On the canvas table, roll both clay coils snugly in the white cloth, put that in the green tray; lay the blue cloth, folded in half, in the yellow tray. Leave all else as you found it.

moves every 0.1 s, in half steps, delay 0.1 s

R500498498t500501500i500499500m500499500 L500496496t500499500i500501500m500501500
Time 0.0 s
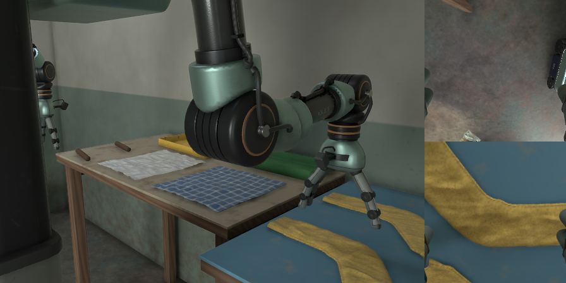C512 R560576423500600500430500572126t500425646i512574647m488574647e504523367 L358570557500600500570500428126t500575645i512426647m488426647e355457498

R502496502500504500500t500509500i500491500m500491500 L507494495500504500500t500491500i500509500m500509500
R503492512500510500500t500512500i500488500m500488500 L515490494498510500500t500488500i500512500m500512500
R505484525500518500500t500511500i500489500m500489500 L525486493492518499500t500489500i500511500m500511500
R506478535500526500500t500508499i500490499m500490499 L535482492486524501500t500492500i500511500m500511500
R508474541500532500500t500507500i500489500m500489500 L541480490482528500500t500493500i500511500m500511500
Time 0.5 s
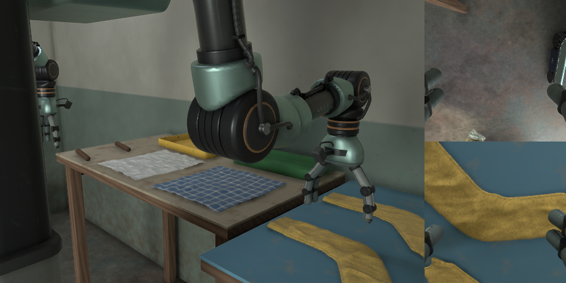C512 R561573427500600500437500578107t500437646i512561647m488561647e505522370 L362568556500600496563497422108t500563646i512438647m488438647e355456499

R509474545500536500500t500506500i500489500m500489500 L543480489482530498500t500494500i500511500m500511500
R511474545500538502500t500506500i500488500m500488500 L548478485484534498500t500494500i500511500m500511500
R509474545500536504500t500507500i500489500m500489500 L550478483490536501500t500494500i500511500m500511500
R509474543500536504500t500508500i500489500m500489500 L550476483496536504500t500493500i500511500m500511500
R509474543499536506500t500508500i500488500m500488500 L552476485497536506500t500492500i500511500m500511500
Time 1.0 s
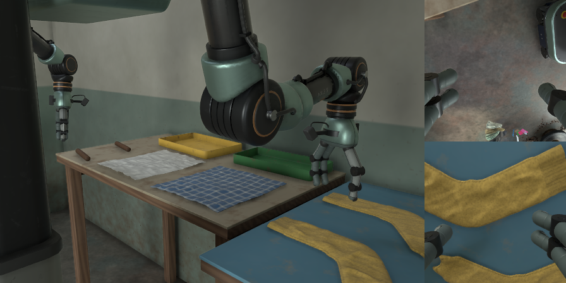C512 R564567439498600499466500594080t500447646i512544647m488544647e509519382 L374563554496599484537486408082t500554646i512455647m488455647e356464498

R510474541499536506500t500509500i500488500m500488500 L550476485498538504500t500491500i500512500m500512500
R510474541500536504500t500509500i500488500m500488500 L550476485496538500500t500491500i500512500m500512500
R508474543498536502500t500509500i500495500m500495500 L548476485496536498500t500491500i500505500m500505500
R507472545498538502500t500510500i500495500m500495500 L550478483494538495500t500491500i500506500m500506500
R509474543498538502500t500512500 L550478483494538495500t500489500
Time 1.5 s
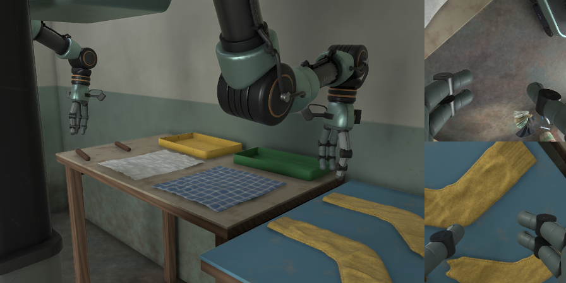C512 R566561451494600499499501600053t500460646i512530647m488530647e515513393 L388558551489598483504484401055t500541646i512469647m488469647e357464499

R510476541498536502500t500502499i500496499m500496499 L550478485496536496500t500499499i500502499m500502499
R510474541498536500500t500504499i500495499m500495499 L550476485499536494500t500496499i500505499m500505499
R510474541496536498500i500499500m500499500 L548476483501536492500t500495500i500501500m500501500
R508474543496536498500t500506500i500498500m500498500 L546476483503538492500t500496500i500502500m500502500
R507472545498536498500t500503500i500502500m500502500 L548478483503538492500t500494499i500503499m500503499
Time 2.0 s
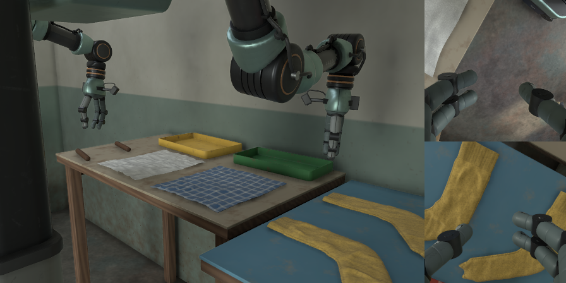C512 R568554463494600497532505595041t500468645i512526646m488526646e520506403 L401552548489598486470483406042t500532646i512473646m488473646e359467499

R507472545498538498500i500502500m500502500 L550476485503536492500t500499500i500499500m500499500
R509472545498538498500 L550476483503536492500t500498500
R509474543498536496500 L548476485503536492500
R508474541499532494500 L546478485503534490500
R506476535499528494500 L540480486505528492500
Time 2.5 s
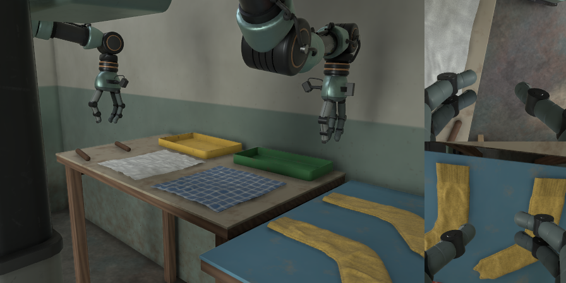C512 R571548476495600497562505579040t500471645i512528646m488528646e525495413 L414547545492599492439488421039t500529645i512473646m488473646e360469499

R505480525500522496500 L530484487502520496500
R503488514500512498500 L519488490500512498500
R500494504500504500500 L507494495500506498500
R500498498 L500496496
hold
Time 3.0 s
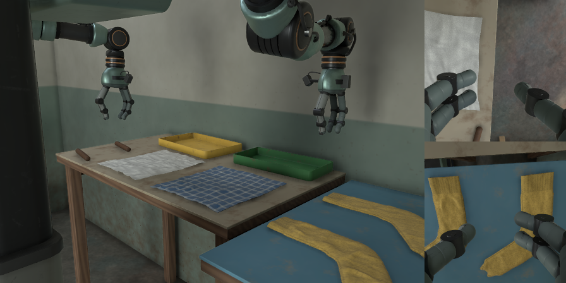C512 R572545482497600496572504570040t500471645i512528646m488528646e527488418 L420545543494600494429491430039t500529645i512473646m488473646e361472499

hold
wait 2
R501496494 L499496494
L497494494
hold
hold
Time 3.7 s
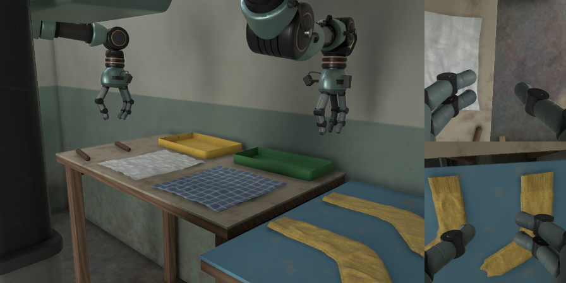C512 R572544481497600497572504570040t500471645i512528646m488528646e527489418 L420544543494600494429492430039t500529645i512473646m488473646e361470499

R498498496 L498498496
hold
B499504499
B497512497
B494522494
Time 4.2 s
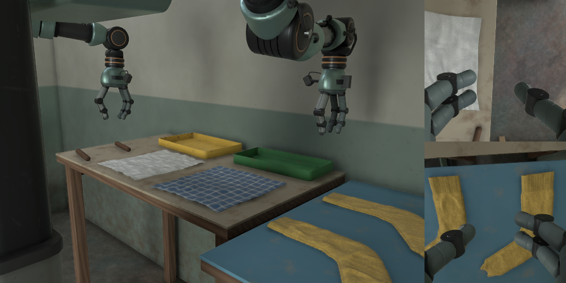C512 R572545481497600497572504570040t500471645i512528646m488528646e527489418 L420544543494600494429492430039t500529645i512473646m488473646e360470499

B492531491
B490540489
B489547488
B487554486
B486560483
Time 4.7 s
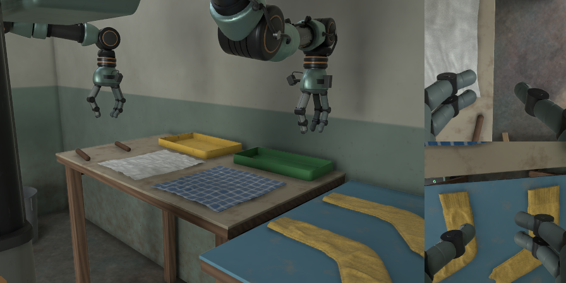C512 R559545486497600497574504567040t500471645i512528646m488528646e513489424 L410544553494600494426492433039t500529645i512473646m488473646e349470512

B484564482
B484567482
B484568482
B484569481
B483567481
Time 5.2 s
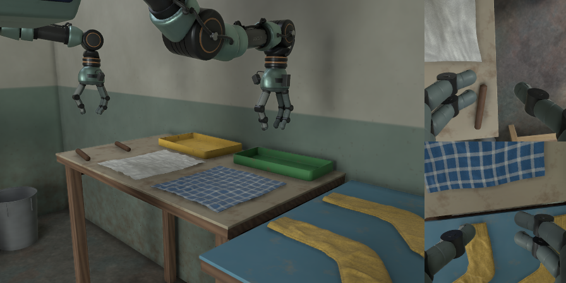C512 R536544498497600497578504562040t500471645i512528646m488528646e485489439 L391544574493600495422492438039t500529645i512473646m488473646e327470537

B484564482
B485562483
B487556485
B488550486
B489544488
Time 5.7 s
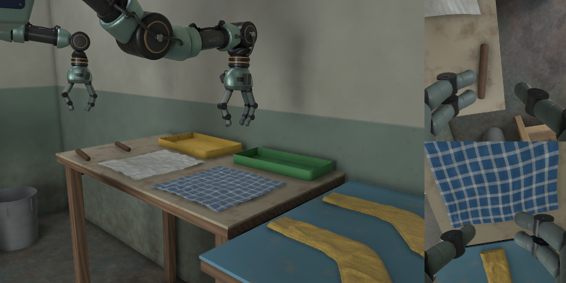C512 R513544510497600497582504557040t500471645i512528646m488528646e460489455 L373544596493600495418492443039t500529645i512473646m488473646e308470562

B491536490
B493527493
B495517495
B497508497
hold
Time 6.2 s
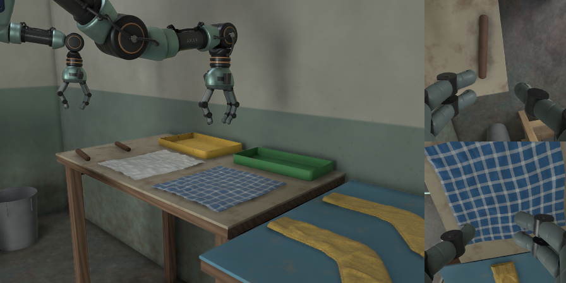C512 R502544518497600497584504554040t500471645i512528646m488528646e447489463 L365545608493600495417492446039t500529645i512473646m488473646e299470576

hold
hold
hold
hold
hold
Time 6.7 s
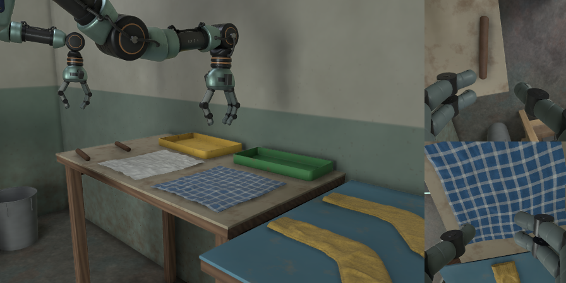C512 R503545516496600497584504554040t500471645i512528646m488528646e446489463 L366544607493600495416492446039t500529645i512473646m488473646e299470576

hold
hold
hold
hold
R498500498 L496500498
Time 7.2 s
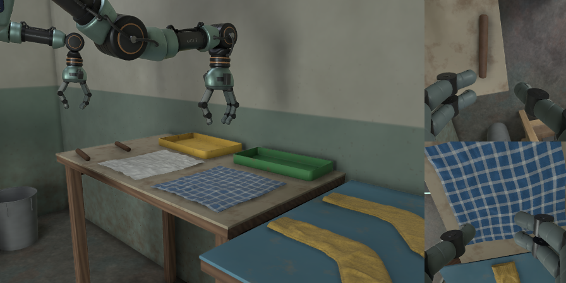C512 R502545517497600497584504554040t500471645i512528646m488528646e446489464 L365544607493600495416492446039t500529645i512473646m488473646e299470577

R498508498e502506502 L496508498e502516498
R498522498e502522502 L496522498e502532498
R498536496e502536500 L498536496e502546498
R498546496e502540500 L500544496e503560494
R500550496e502540500 L500548496e505564492
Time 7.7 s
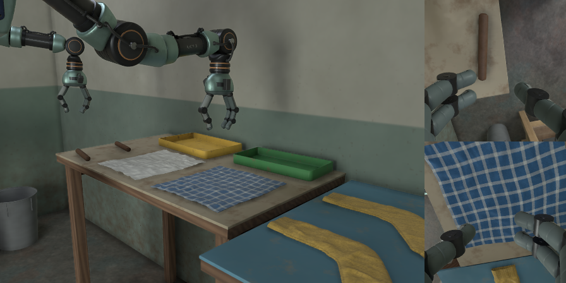C512 R502549517497600497584504554040t500471645i512528646m488528646e446493464 L365549608493600495416492446039t500529645i512473646m488473646e299475576

R498550498e504540500 L498548496e503562494
R498542498e504538502 L498542498e502550498
R498538498e502538502 L498538498e502546498
R498538496e502538500 L498536498e502546500
R500536496e502536500 L498534496e502544500
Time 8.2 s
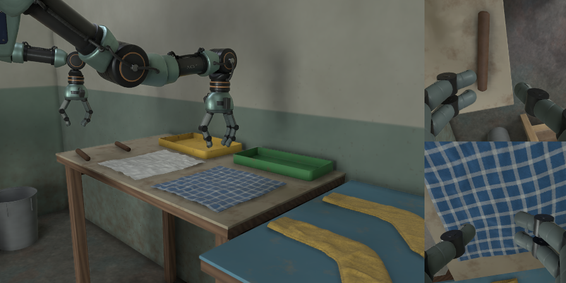C512 R502562517497600497584504554040t500471645i512528646m488528646e446505463 L365562607493600495416492446039t500529645i512473646m488473646e299489575

R498538496e502538500 L498538496e502546498
R500536496e502538502 L498538496e502546498
R498540498e502540502 L498540498e502550498
R498536498e502538502 L498534498e502542502
R498528498e502538502 L498526498e499528506
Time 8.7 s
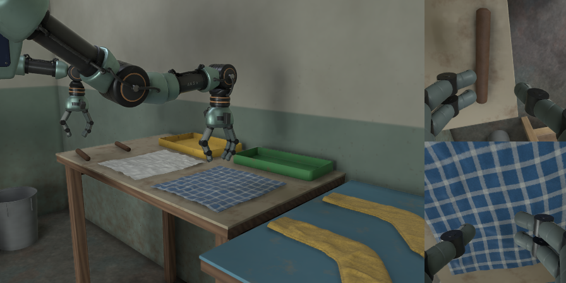C512 R502573517497600497584504554040t500471645i512528646m488528646e446516463 L365573607493600495416492446039t500529645i512473646m488473646e299500576

hold
L498500496
R498498496
hold
hold
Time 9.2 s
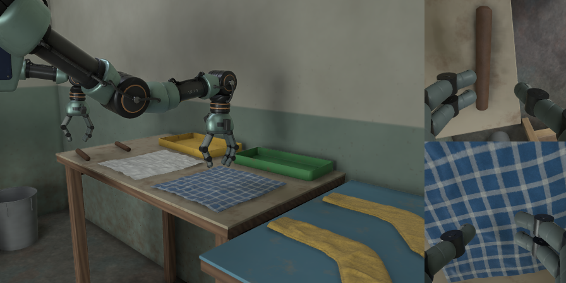C512 R502577517497600497584504554040t500471645i512528646m488528646e446521464 L365577607493600495416492446039t500529645i512473646m488473646e299503577

L506516501502504496500
L514534503505508492500
L518552502505510490500
L518560504507508491500
L512554501505506494500
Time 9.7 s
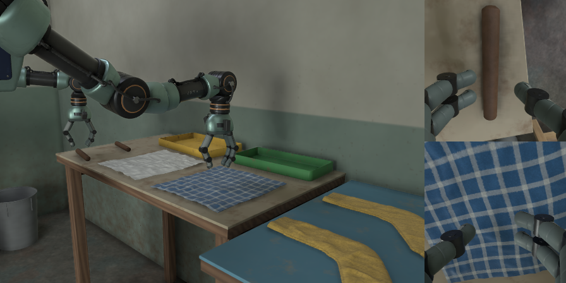C512 R502577517497600497584504554040t500471645i512528646m488528646e446521464 L368584608497600498414496450039t500529645i512473646m488473646e300512573

L504540498
L500522496
hold
hold
Li500498501m500498501
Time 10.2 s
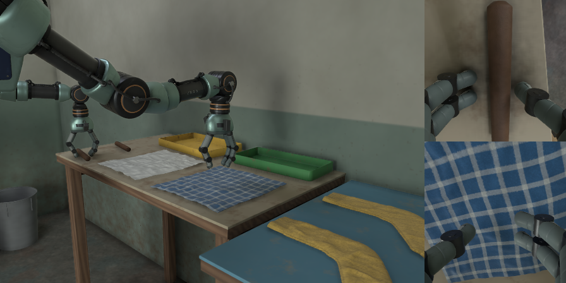C512 R502577517497600497584504554040t500471645i512528646m488528646e446521464 L370593609500600500412500452039t500529645i512473646m488473646e303522567

Lt500496500i500503501m500503501
Lt500495500i500504500m500504500
Li500504500m500504500
Lt500495500i500505500m500505500
Lt500495500
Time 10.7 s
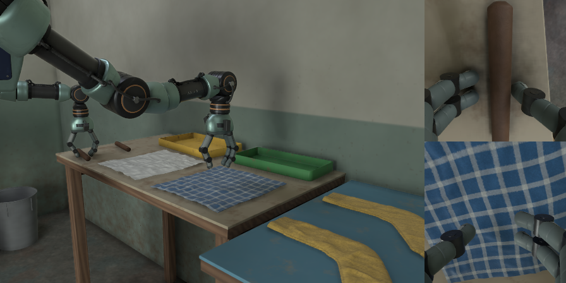C512 R502577517497600497584504554040t500471645i512528646m488528646e446521464 L370592609500600500412500452032t500525645i512476646m488476646e303522568

Li500504500m500504500
Lt500495500i500505500m500505500
Lt500495500
Lt500495500i500504500m500504500
Lt500495500i500505500m500505500
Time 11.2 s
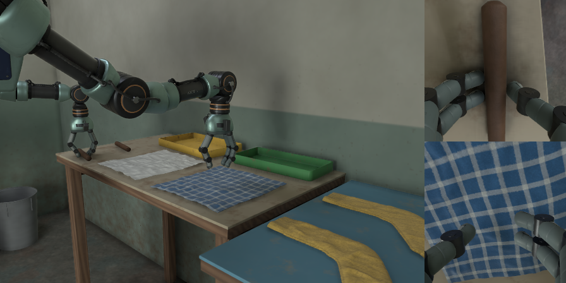C512 R502577517497600497584504554040t500471645i512528646m488528646e446521464 L370592609499600500412499452021t500520646i512481646m488482646e303522567

Lt500500499i500499500
Lt500498499i500501500m500501500
Lt500494498i500503499m500502499
Lt500490497i500505499m500503499
L498498498t500489496i500506498m500505498
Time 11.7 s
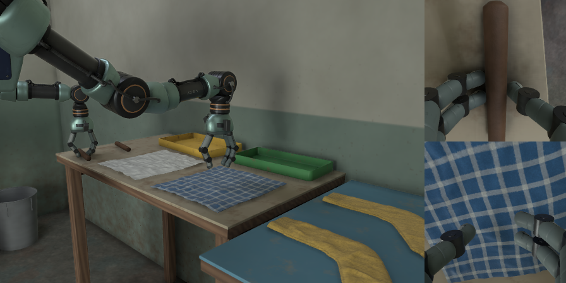C512 R502577517497600497584504554040t500471645i512528646m488528646e446521464 L370592609499600500412499452019t500519646i512482646m488484646e303522567

L498482498t500490497
L500462498500498498500i500507498
L517442490m500506498
L538434480500496500500
L568456469500492500500
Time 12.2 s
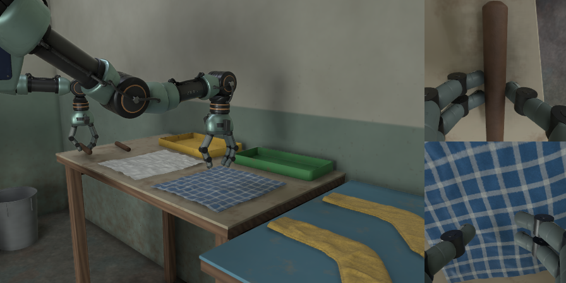C512 R502577517497600497584504554040t500471645i512528646m488528646e446521464 L372585608500600500413500451018t500517645i512482647m488483646e302517570

L593480460500490500500
L603494455500490500500
R500498498 L606496453500490500500
L601496454502490500500
L602496452502490500500
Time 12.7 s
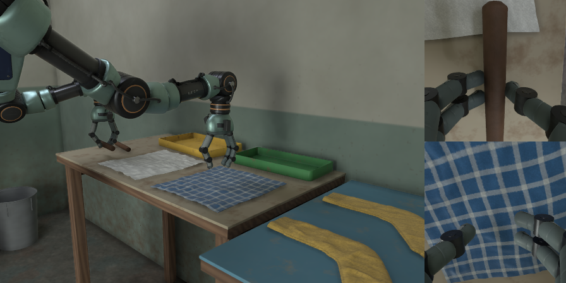C512 R502577517497600497584504554040t500471645i512528646m488528646e446521464 L397581598500600499418500443018t500517645i512482647m488483646e326538561

L604496453500490500500
L599496454500490500500
L601496454500490500500
L599496456502490500500
L597502458502492498500
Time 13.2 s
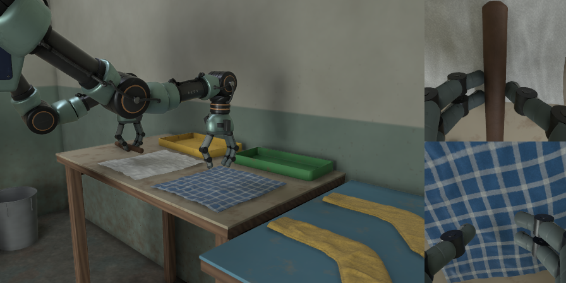C512 R502577517497600497584504554040t500471645i512528646m488528646e446521464 L424580586500600499423499436018t500517645i512482647m488483646e358546546

L584512463500492498500
L555530474
L528544485
L507546495
L498538500
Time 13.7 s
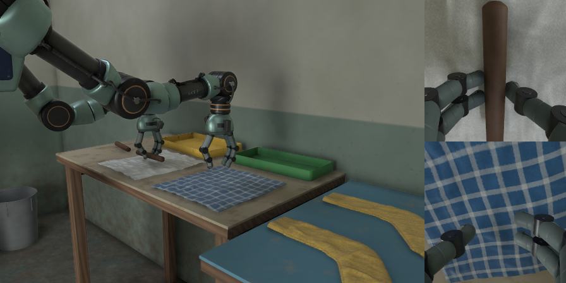C512 R502577517496600497584504554040t500471645i512528646m488528646e446521464 L440588580500600499426500433018t500517645i512482647m488483646e374543537

L496522500502498500500
hold
hold
hold
L498498498
hold
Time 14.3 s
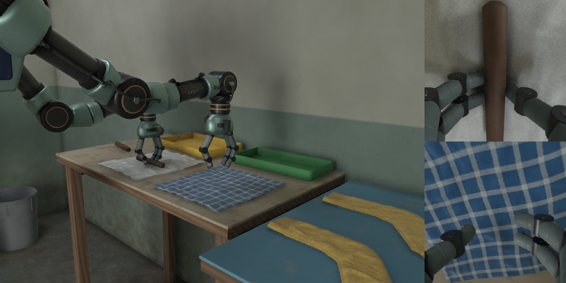C512 R502577517496600497584504554040t500471645i512528646m488528646e446521464 L440592580500600500427500432018t500517645i512482647m488483646e374544536

L498498500
L500498500
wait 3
Lt500493497i500506498m500505498
L498494498t500500499i500499499m500499499
L498492498t500509500i500492500m500491500
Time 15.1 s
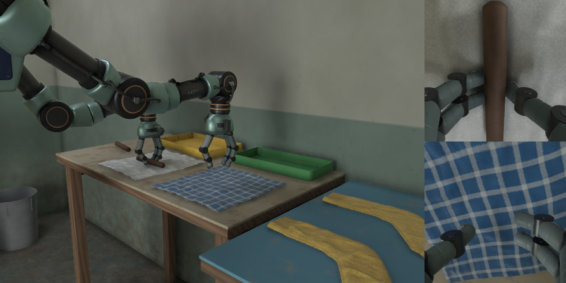C512 R502577517497600497584504554040t500471645i512528646m488528646e446521464 L440592580500600500427500432018t500517645i512482647m488483646e374544536

L498492498t500511500i500490500m500489500
L498482500t500511500
L498468502t500506500
L490450517500502500500t500502500
L478444534500504500500
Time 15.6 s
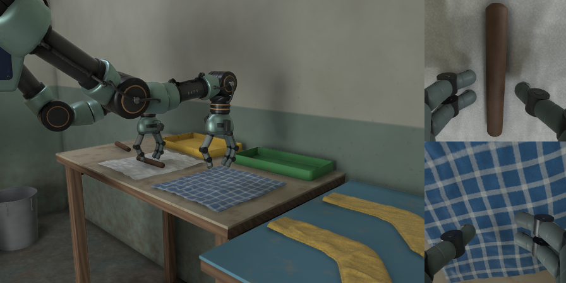C512 R502577517496600497584504554040t500471645i512528646m488528646e446521464 L440587581500600500427500432040t500529645i512472647m488472646e374543537

L462460558500504500500
L448482577500506500500
L443496586500508500500
L440498590500508500500
L443500586500506500500
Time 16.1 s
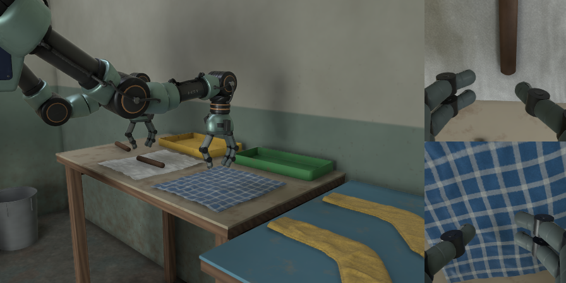C512 R502577517497600497584504554040t500471645i512528646m488528646e446521464 L429581599500600500423500436041t500529645i512472647m488472646e367540550

L442500588500506500500
L443500584500506500500
L445498585500508498500
L445498585500508498500
L443498584502506500500
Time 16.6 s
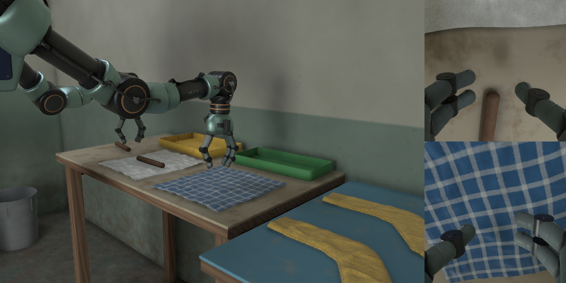C512 R502577517497600497584504554040t500471645i512528646m488528646e446521464 L414581623501600499419500441041t500529645i512472647m488472646e358533565

L445498583502506500500
L452498571502506500500
L462496556502506500500
L472496539
L484496518500502500500
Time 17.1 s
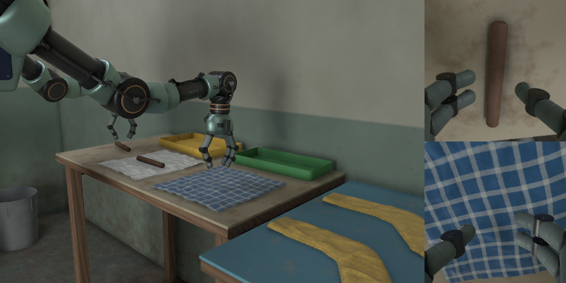C512 R502577517497600497584504554040t500471645i512528646m488528646e446521464 L401582642501600500416500446041t500529645i512472647m488472646e356523575

hold
hold
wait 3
L500496496
hold
hold
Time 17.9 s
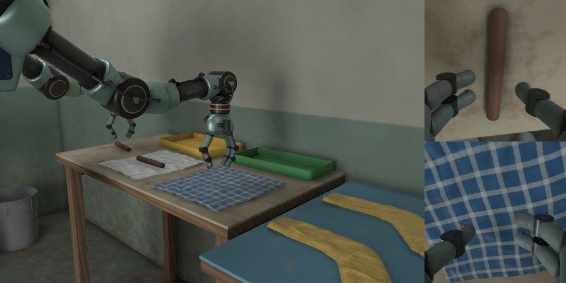C512 R502577517497600497584504554040t500471645i512528646m488528646e446521464 L400581644500600500416500446041t500529645i512472647m488472646e356521577

hold
L498510496
L498524498
L500534498
L500536498
L498534498
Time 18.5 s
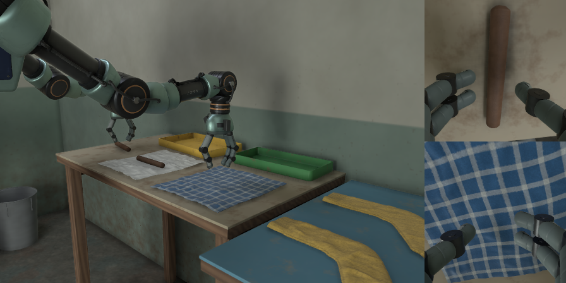C512 R502577517497600497584504554040t500471645i512528646m488528646e446521464 L400586644500600499416500446041t500529645i512472647m488472646e358520576

L498528498
L498514498
L498504496
hold
hold
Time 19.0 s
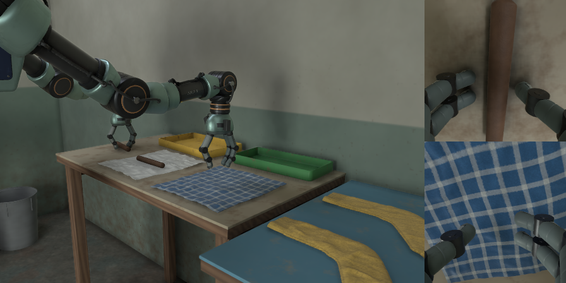C512 R502577517497600497584504554040t500471645i512528646m488528646e446521464 L400592644501600500416500446041t500529645i512472646m488472646e361519576

Lt500495500i500505500m500504500
hold
Lm500504500
Lt500495500i500505500m500504500
Lt500495500i500505500m500504500
Lm500504500
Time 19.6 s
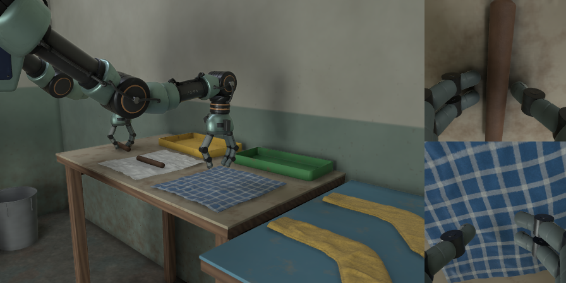C512 R502577517497600497584504554040t500471645i512528646m488528646e446521464 L400592644500600500416500446030t500524645i512478646m488477646e361520576

Lt500495500i500505500m500504500
Lt500495500i500504500m500504500
Lt500495500i500504500m500504500
Lt500495500i500505500m500504500
Lt500500499i500499500m500504500
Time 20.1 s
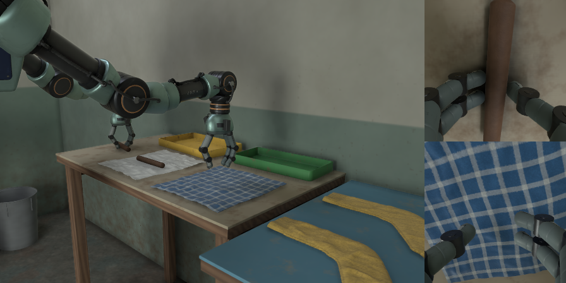C512 R502577517497600497584504554040t500471645i512528646m488528646e446521464 L400592644500600499416500446020t500519646i512483647m488482646e361519576

Lt500497499i500501500m500501500
Lt500494498i500503499m500502499
Lt500490497i500506498m500504498
L498488496t500490497i500507498m500505498
L498470496m500506498
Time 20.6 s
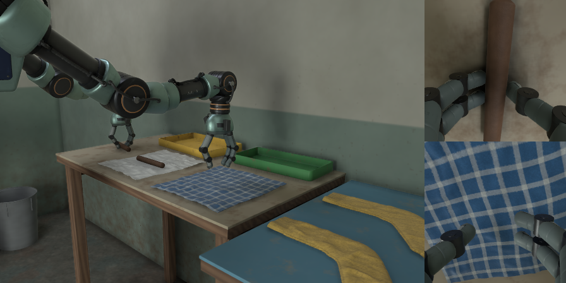C512 R502577517497600497584504554040t500471645i512528646m488528646e446521464 L400592644500600499416500446018t500518645i512483647m488483646e361519576

L503450488502498498500
L511438473505498494500
L517444452507498493500
L527466431509496489500
L535484413509494487500
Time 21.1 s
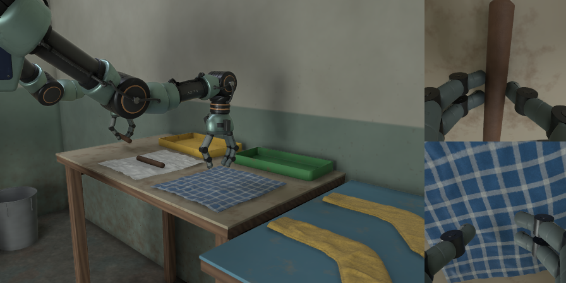C512 R502577517496600497584504554040t500471645i512528646m488528646e446521464 L403581638504600504417505445018t500518645i512483647m488483646e352526574

L543494400510494483500
L545494398512492483500
L545494394512492481500
L545494394514494481500
L545496396514494483500
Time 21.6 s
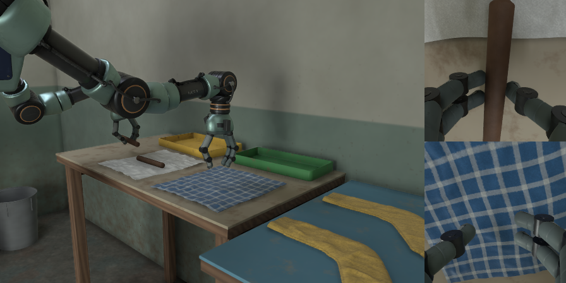C512 R502577517496600497584504554040t500471645i512528646m488528646e446521464 L415580612518597515423524441018t500518645i512483647m488483646e341540561

L547496394512492483500
L547496394512492481500
L545496396512494481500
L545500398512494483500
L544508408512494485500
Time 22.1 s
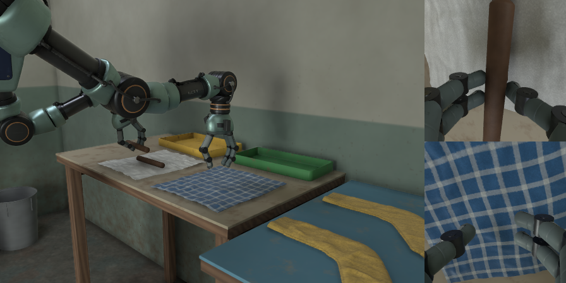C512 R502577517497600497584504554040t500471645i512528646m488528646e446521464 L428579585532590528432543440018t500518645i512483647m488483646e343553534

L532526441509496491500
L523542474505498494500
L514546497
L508540505
L502522504
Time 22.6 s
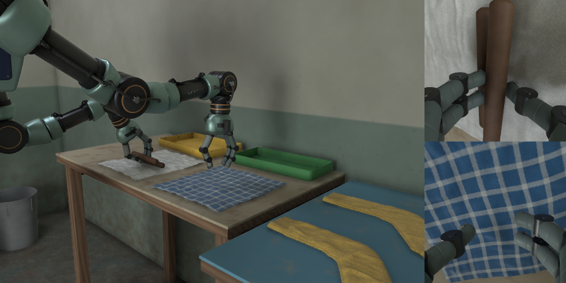C512 R502577517496600497584504554040t500471645i512528646m488528646e446521464 L435588575537587534437550441018t500518645i512483647m488483646e349555512

hold
hold
hold
hold
Lt500494498i500505498m500504499
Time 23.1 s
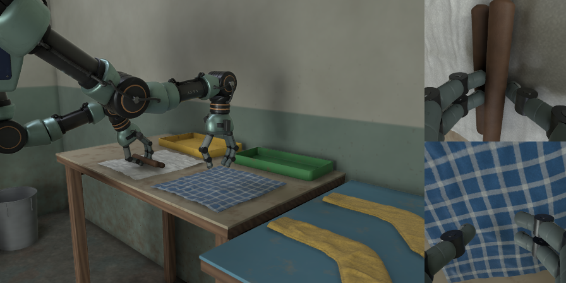C512 R502577517497600497584504554040t500471645i512528646m488528646e446521464 L436590576537586534437550441018t500518645i512483647m488483646e349555513

Lt500498500i500502500m500501500
L498498498t500501500i500499500m500499500
L498494498t500502500i500498500m500498500
L496480498495500506500t500503500i500496500m500496500
L497462494489500513500
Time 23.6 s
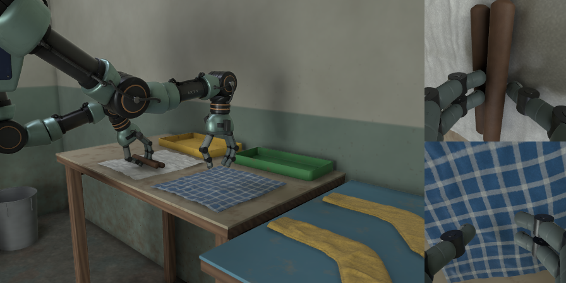C512 R502577517497600497584504554040t500471645i512528646m488528646e446521464 L435590576537587533436550441021t500520646i512482647m488482646e349555513

L509446487482502520500t500502500i500497500m500498500
L528442479477504524500m500499500
L559456474471508525500
L584478469469512523500
L596492466472514521500
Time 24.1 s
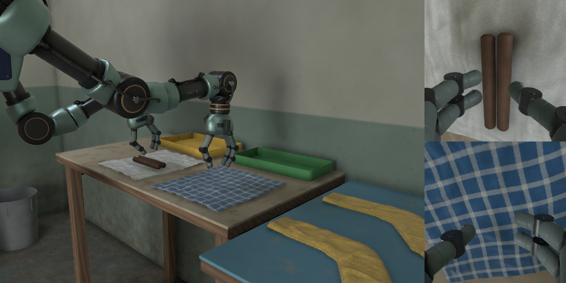C512 R502577517497600497584504554040t500471645i512528646m488528646e446521464 L443579571520597514427524436027t500522646i512479647m488479646e366551520

L598494464478512520500
L592494468484512516500
L582496468490512515500
L573498474493510513500
L559498478495508512500
